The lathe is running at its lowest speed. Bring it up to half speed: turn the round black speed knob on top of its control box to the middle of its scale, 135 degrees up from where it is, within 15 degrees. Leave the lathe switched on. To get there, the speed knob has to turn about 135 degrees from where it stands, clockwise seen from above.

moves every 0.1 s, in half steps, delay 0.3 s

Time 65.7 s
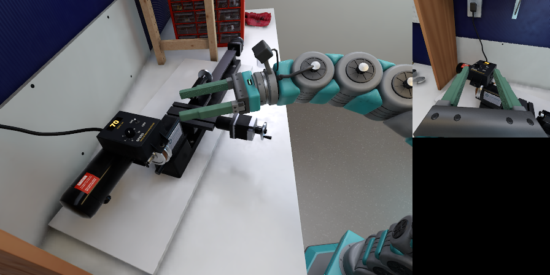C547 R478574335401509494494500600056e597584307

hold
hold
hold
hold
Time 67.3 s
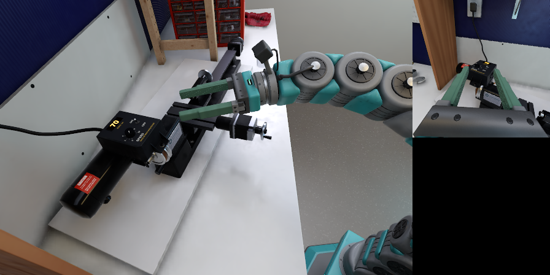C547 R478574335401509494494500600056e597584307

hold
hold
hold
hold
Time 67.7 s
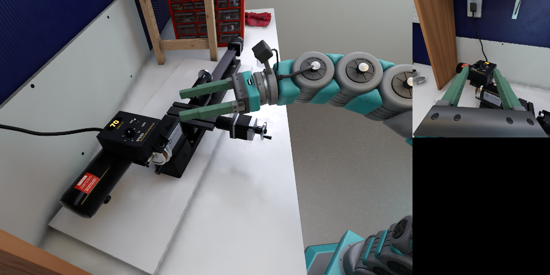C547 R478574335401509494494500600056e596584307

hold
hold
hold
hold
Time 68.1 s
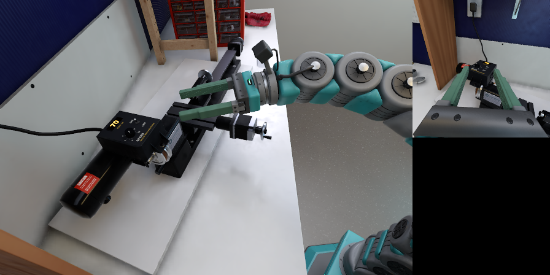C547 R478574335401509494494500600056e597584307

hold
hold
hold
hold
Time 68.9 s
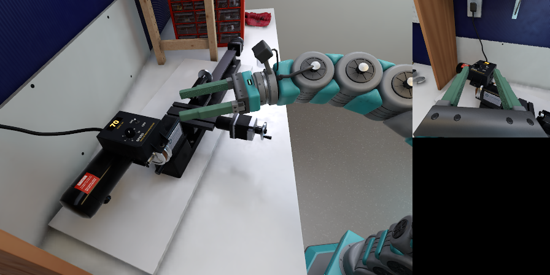C547 R478574335401509494494501600056e597584307

hold
hold
hold
hold
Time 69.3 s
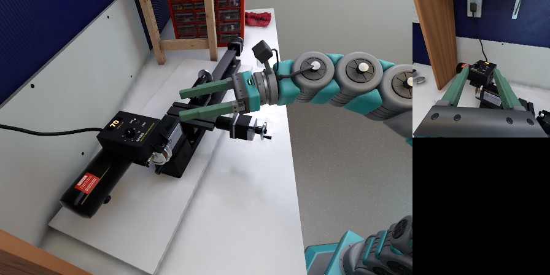C547 R478574335401509494494500600056e597584307

hold
hold
hold
hold
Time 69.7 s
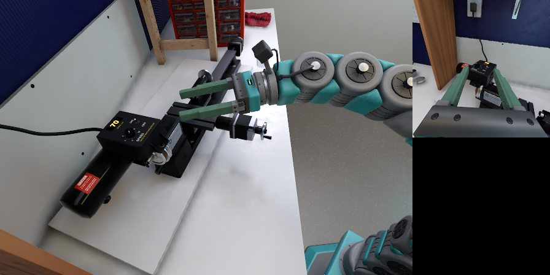C547 R478574335401509494494500600056e597584307

hold
hold
hold
hold
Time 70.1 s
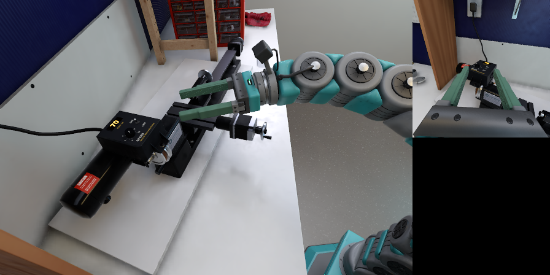C547 R478574335401509494494500600056e597584307

hold
hold
hold
hold
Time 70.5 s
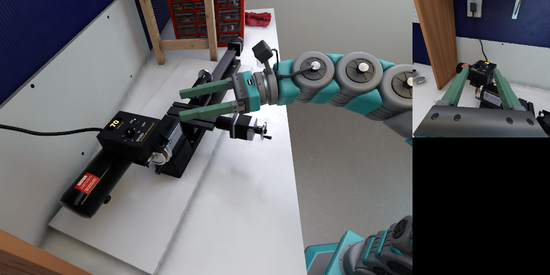C547 R478574335401509494494500600056e597584307

hold
hold
hold
hold
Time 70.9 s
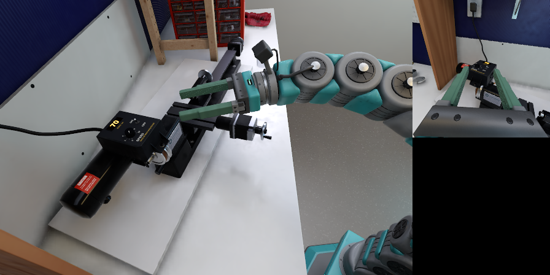C547 R478574335401509494494500600056e597584307

hold
hold
hold
hold
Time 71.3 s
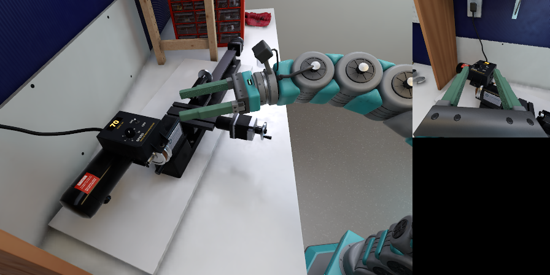C547 R478574335401509494494500600056e597584307

hold
hold
R488504500500498500474
R470510499500494500500
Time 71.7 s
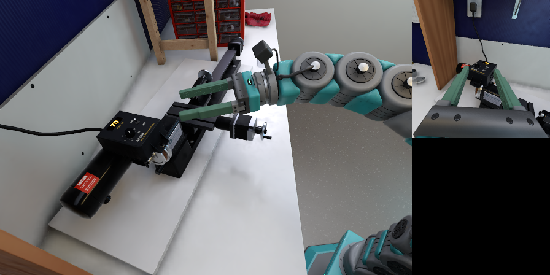C547 R478574335401509494494500600056e597584307

R450516499500488502500
R438520494500486502500
R432524492500486502500e445516549
R436522490500486504500
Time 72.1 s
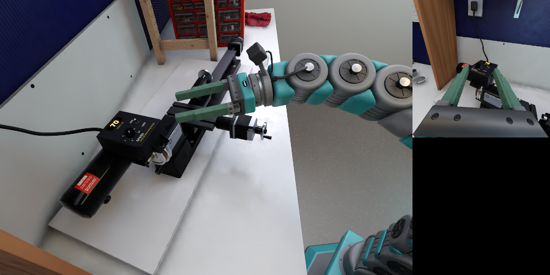C547 R474575335401509492492500600056e594584309

R442518491500490504500
R448514489500492502500
R460508487500494502500
R468510491500496502500
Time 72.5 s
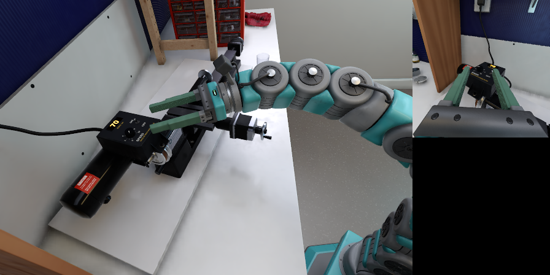C547 R460580333402508481481500598047e581588319

R476506493
R484500494500498500500
R494498496
hold
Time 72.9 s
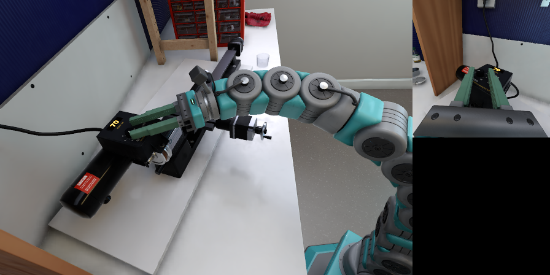C547 R449583331403507477477500597030e572590322

R504496502500500502479
hold
hold
hold
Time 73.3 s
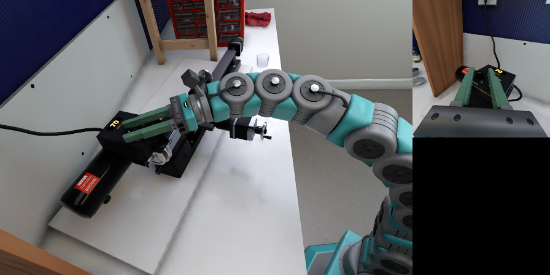C547 R446584330403508476476500597030e569591322

hold
hold
hold
hold
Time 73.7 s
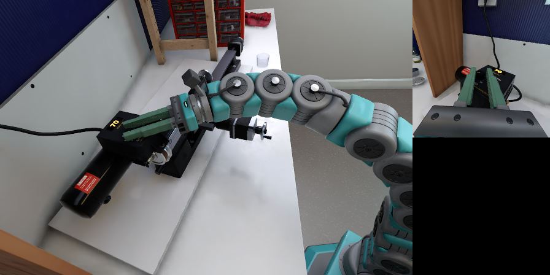C547 R447584330403507476476499597019e569591323

hold
R502498502500508500500
R502498502500516500500
R502498504500524500500
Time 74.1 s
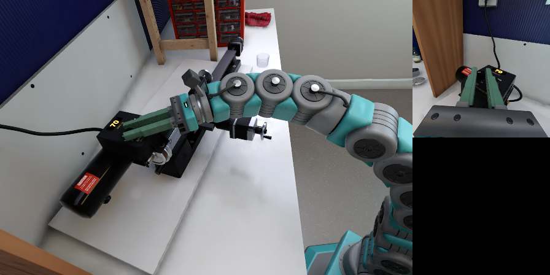C547 R447584330403507476476499597019e569591323

R502498504500530500500
R502498504500534500500
R502498504500534500500
R504498504502532500500
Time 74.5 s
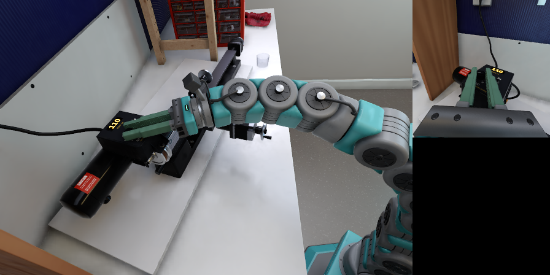C547 R447584330401507487487500599019e571590315

R504496504502532500500
R504494504500534500500
R506494504500534500500
R506492504502532502500
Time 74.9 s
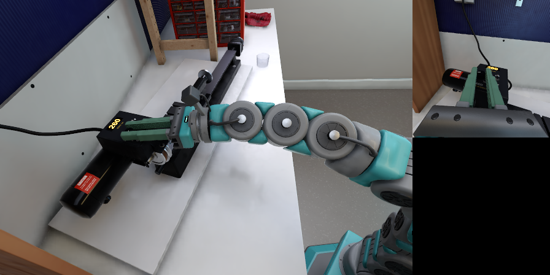C547 R447584331401507513513500599019e570590296

R506492504502532502500
R506492504502532502500e453546451
R506492504502532502500e455540463
R506492502502532502500
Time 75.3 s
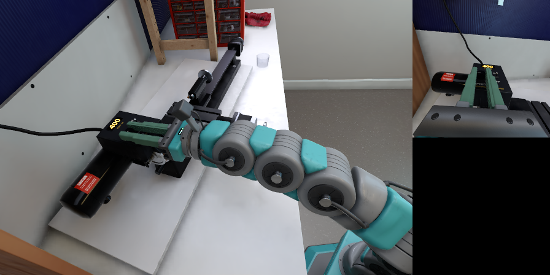C547 R447584331408508538538500593019e562599277

R506492504502530502500
R506494504502528502500
R506494504502526500500
R504494504502522500500
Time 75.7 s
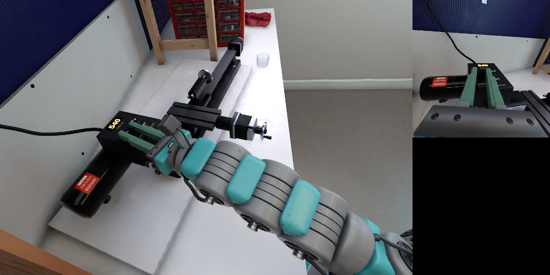C547 R447584332420508559559500580019e552608268

R504494502502516500510
R504494502502508500500
hold
hold
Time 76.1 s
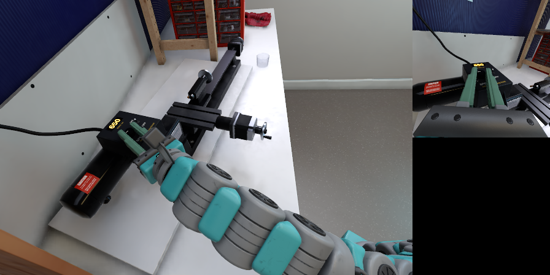C547 R447584332433508574574500567019e544611266

hold
hold
R504498500
R504498500500498502500
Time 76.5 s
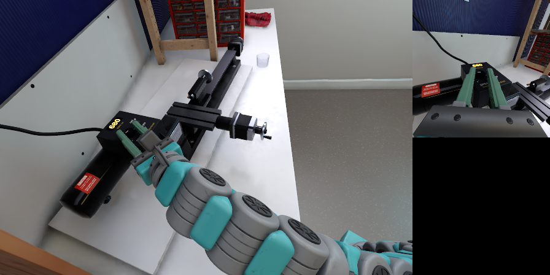C547 R447584333436508576576499565029e543611267

R502498500500492502500
R502496498500486500500
R502496498500480500500
R502496498500474500500
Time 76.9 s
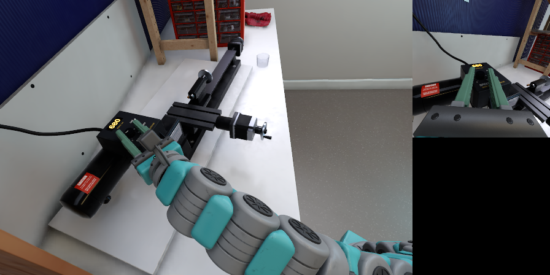C547 R447584333435507576576500565029e543611266

R500496496500470500500
R500496496500468500500e540478517
R502496498500466502500
R504496498500466502500e541468533
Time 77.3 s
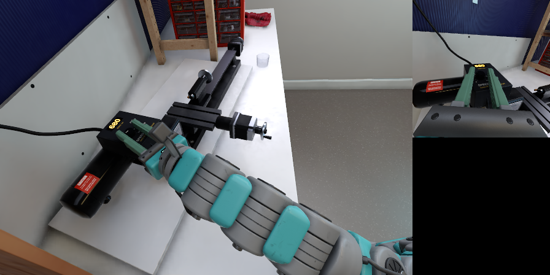C547 R447584332426508567567500574029e549610267

R502500500500468500500
R502494496502468500500e537460553
R500500498502466500500
R502500498502466500500
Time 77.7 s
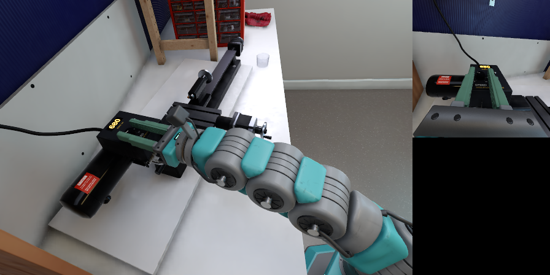C547 R447583332410508543543501590029e558603274

R500502498500466500500
R500498496500466500500
R504498498500466500500
R504500498500466500500
